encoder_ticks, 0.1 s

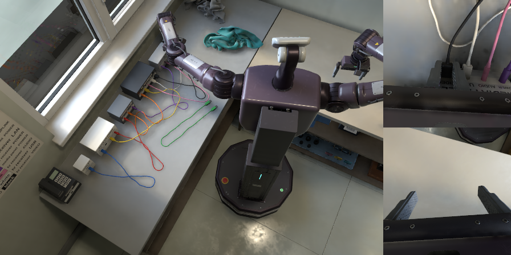R joints 3 121 3 135 -71 26 139, 329 -338 233, 0 0 -100, 0 100 0, 110. L joints 73 59 -81 38 -79 -1 140, 492 593 47, 1 0 -100, -95 30 -1, 19. Torso joints 708. Base. Camera -652 126 1561, 40 16 -90, 19 -98 -8
2083,3422,2086,3584,1236,2341,3634,110,2878,2723,1131,2480,1145,2041,3644,19,708,0,0,2048

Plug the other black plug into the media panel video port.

2079,3424,2091,3584,1237,2343,3637,110,2880,2719,1127,2463,1154,2035,3637,0,708,0,0,2048
